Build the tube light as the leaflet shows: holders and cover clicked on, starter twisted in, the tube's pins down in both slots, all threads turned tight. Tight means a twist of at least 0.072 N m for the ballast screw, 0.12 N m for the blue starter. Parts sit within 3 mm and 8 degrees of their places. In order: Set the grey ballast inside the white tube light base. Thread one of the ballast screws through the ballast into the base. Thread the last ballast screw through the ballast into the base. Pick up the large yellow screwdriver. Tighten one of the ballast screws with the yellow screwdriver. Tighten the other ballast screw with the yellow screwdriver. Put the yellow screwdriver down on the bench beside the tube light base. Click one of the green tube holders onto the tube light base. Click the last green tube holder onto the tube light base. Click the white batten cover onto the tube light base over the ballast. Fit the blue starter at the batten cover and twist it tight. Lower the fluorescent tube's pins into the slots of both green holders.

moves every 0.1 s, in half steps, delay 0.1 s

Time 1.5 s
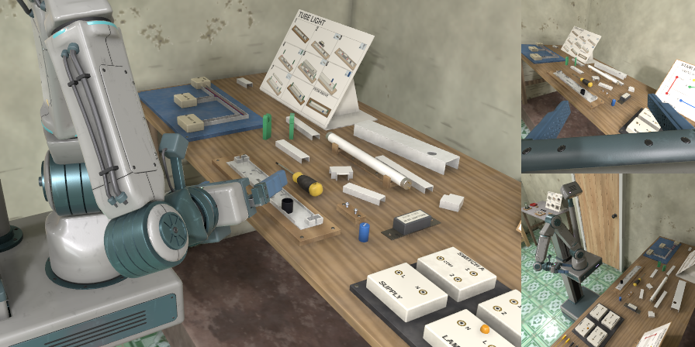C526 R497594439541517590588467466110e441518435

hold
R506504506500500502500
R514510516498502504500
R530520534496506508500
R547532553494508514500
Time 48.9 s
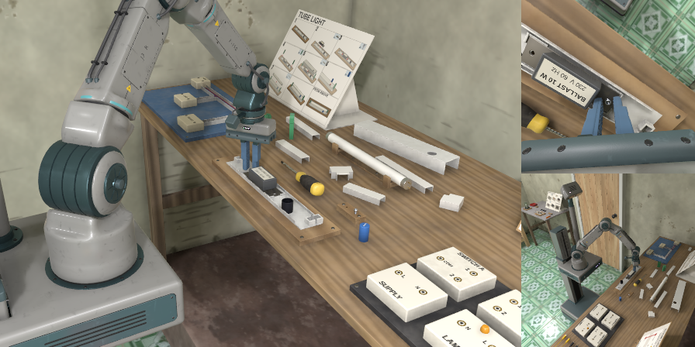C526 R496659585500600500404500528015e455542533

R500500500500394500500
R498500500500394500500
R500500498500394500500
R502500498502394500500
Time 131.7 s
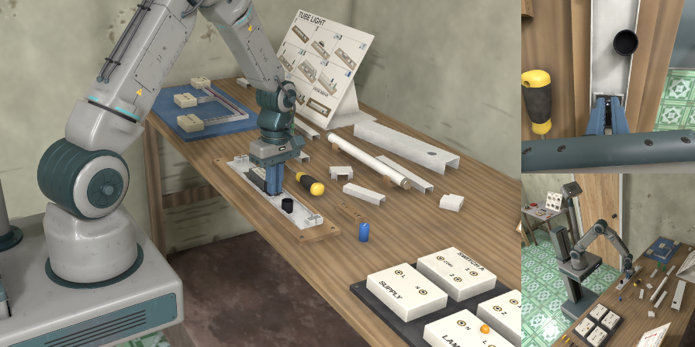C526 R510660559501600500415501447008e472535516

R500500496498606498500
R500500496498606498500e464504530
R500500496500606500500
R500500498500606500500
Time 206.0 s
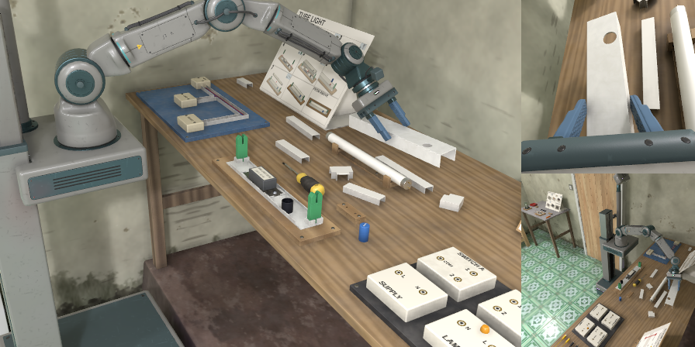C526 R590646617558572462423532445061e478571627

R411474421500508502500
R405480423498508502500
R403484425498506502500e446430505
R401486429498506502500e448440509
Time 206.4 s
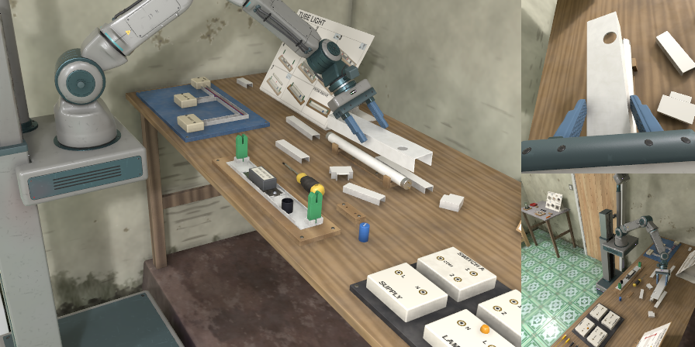C526 R570641600555573459420531449061e467551624

R397490431498508502500e448448511
R395496437e450456519
R395500443498506502500e452468531
R397502449e455480547
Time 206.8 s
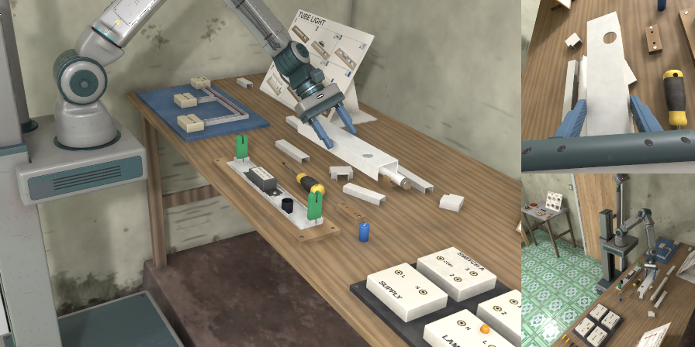C526 R548640586553573457418530451061e456540627

R403504453498504502500e463496562
R411504457498504502500
R434502467
R460500480498502500500
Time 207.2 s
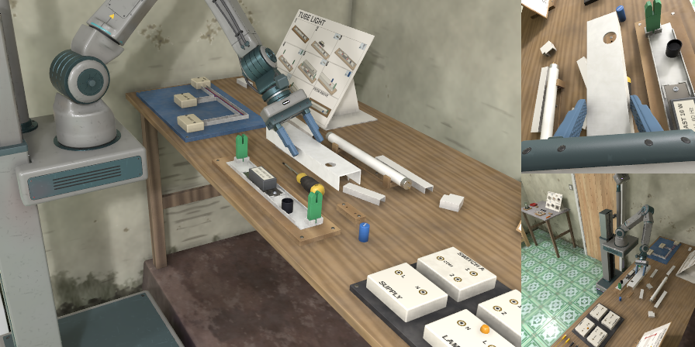C526 R528641576551573455416529454061e447538640

R482500490
hold
hold
hold
R486500492
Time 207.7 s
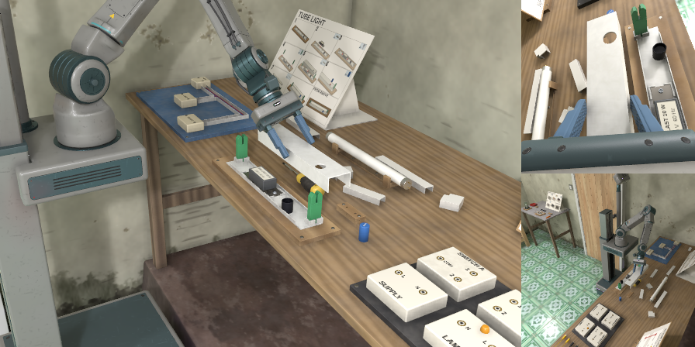C526 R524641574550573454416529454061e446541646

R470500484500500498500
R450500473502500496500
R436500465
R434502461500502496500
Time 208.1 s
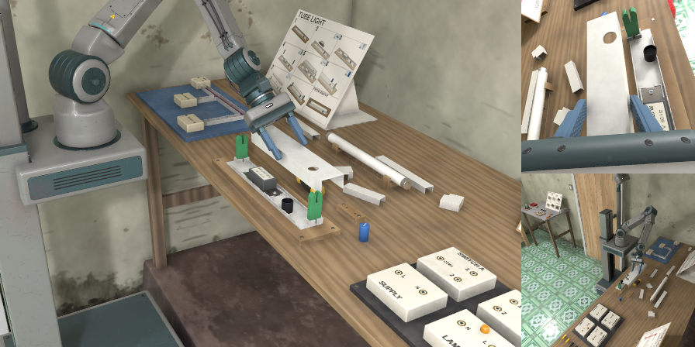C526 R518642571551573455416530454061e446545652

R440508467500502496500
R460524480
R480538488500500498500
R494540494
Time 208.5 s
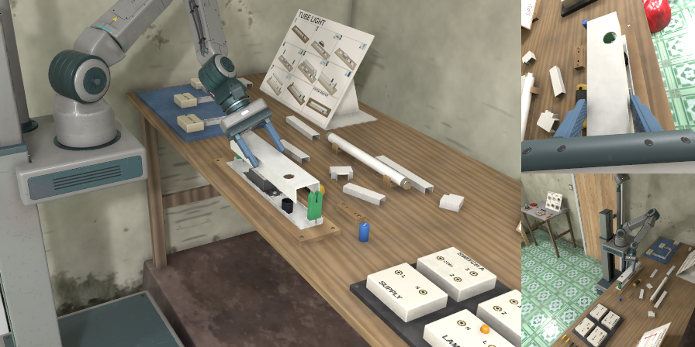C526 R506644565553572455417533455061e448553659

R498532500
R498522500
R500514500
R500512500
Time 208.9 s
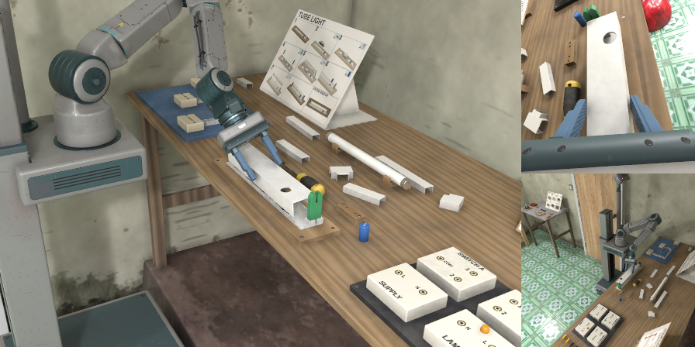C526 R505651564553572455417533455061e453562662

R500512500
R500508502
R504502502
hold
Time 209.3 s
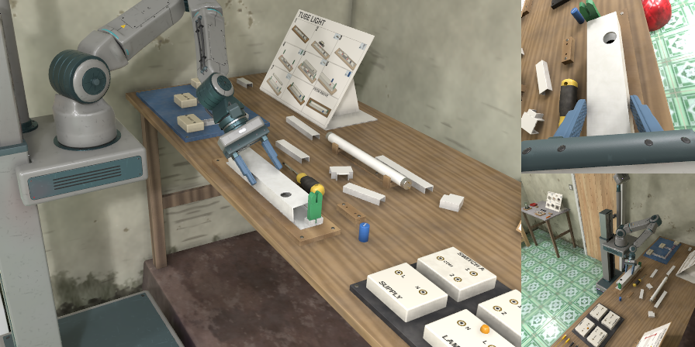C526 R505654564553572455417533455061e454565662

R504500502
R502500502498500504500
R502500502496500506500
R502502502496500508500
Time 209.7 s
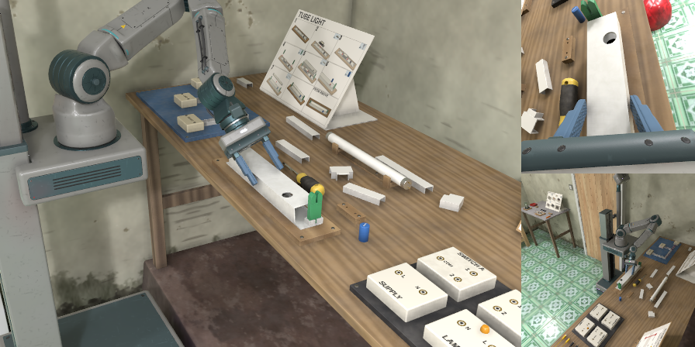C526 R506654565552572455417532455061e454564662

R502504502496500508500
R502506500
R500508500
R500510500
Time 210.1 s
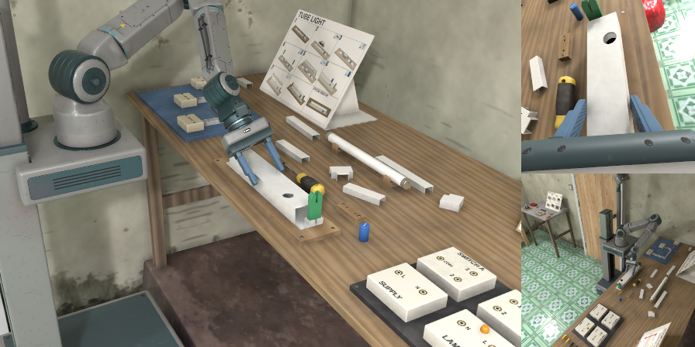C526 R506655565548574453415526454061e454563662

R502510500
R500512500
R500516500
R500516500502500500500
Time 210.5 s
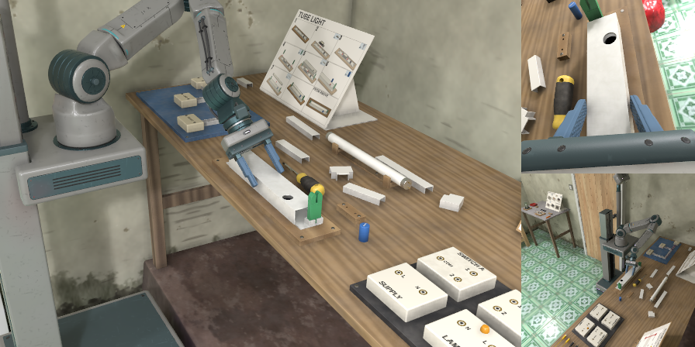C526 R506656565548573452415526454061e454565662

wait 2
R502512500
R502510500502500500500
R502506500
R500502500
R500498500500500500500
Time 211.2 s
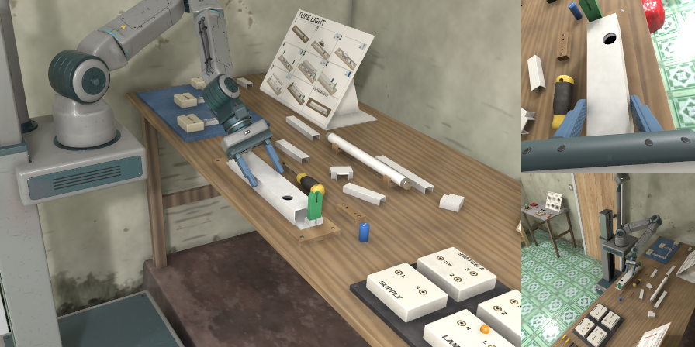C526 R506656565549573452415526454061e454565663

R500496500
hold
hold
R500498500
hold
hold
hold
R500500500500500500500
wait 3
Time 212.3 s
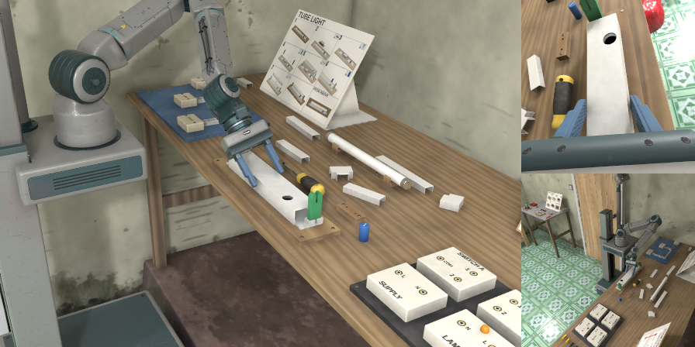C526 R506656565548573452415525454061e454565663

R500500500500500500519
hold
hold
hold
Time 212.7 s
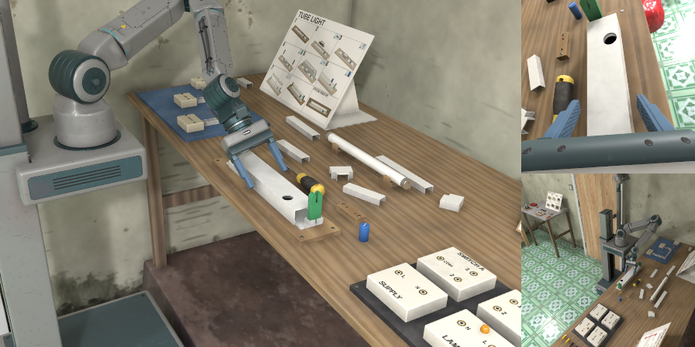C526 R506656565548573452415525454080e454565663

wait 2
R498492500
R498484500
R496474498
R496466494
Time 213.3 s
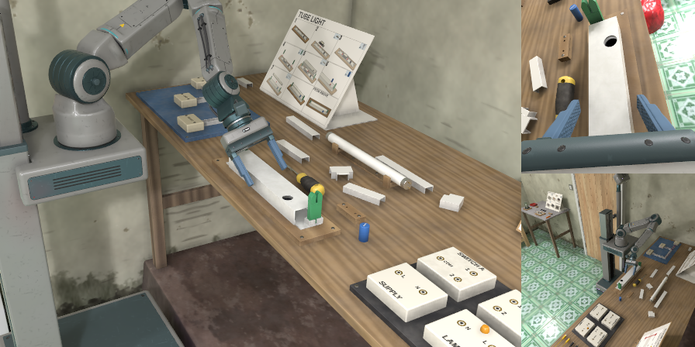C526 R506653565548573452415525454080e453563662

R506458484500494502500
R522452474502486504500
R548448461502476508500
R567444451502466512462e515436400
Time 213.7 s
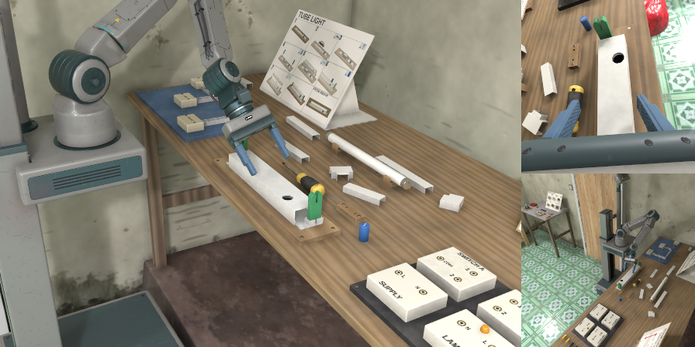C526 R509644561550575456418524448080e451552655

R577442443500460512500
R583444441500456510500
R585454437500450508500
R585468435500444506500
